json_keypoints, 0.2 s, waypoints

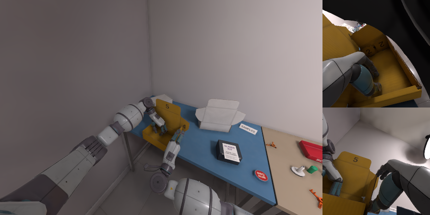R 624 53 1003, 94 -14 -31, 26 -27 93, 95, tips 21 1 153, 30 116 155, 6 116 155. L 751 208 903, -1 1 -100, 20 98 1, 22, tips 22 -38 153, 30 -79 154, 6 -82 154. Base. Head 15 33. Camera 142 22 1546, 81 22 -54, 26 -97 0
{"right": {"points": [511.1, 70.0, 1040.0, 609.1, 68.1, 950.2, 639.0, 37.5, 1056.5], "thumb": [20.8, 1.1, 153.4], "index": [30.3, 116.2, 154.9], "middle": [6.2, 115.9, 154.8]}, "left": {"points": [751.4, 206.5, 1022.6, 754.8, 228.3, 902.8, 746.5, 186.9, 902.5], "thumb": [21.8, -37.9, 152.6], "index": [29.6, -79.3, 153.9], "middle": [5.9, -81.5, 153.8]}, "base": [0.0, 0.0, 0.000], "head": [0.260, 0.575]}

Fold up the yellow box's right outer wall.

{"right": {"points": [514.7, 70.6, 1041.1, 610.3, 68.8, 950.3, 642.2, 38.1, 1050.1], "thumb": [21.3, 4.1, 153.4], "index": [30.3, 112.2, 154.9], "middle": [6.2, 110.9, 154.8]}, "left": {"points": [751.1, 208.3, 1013.9, 754.7, 232.3, 894.2, 745.8, 187.4, 893.7], "thumb": [20.9, -35.3, 152.9], "index": [29.8, -81.2, 154.6], "middle": [6.0, -81.7, 153.8]}}
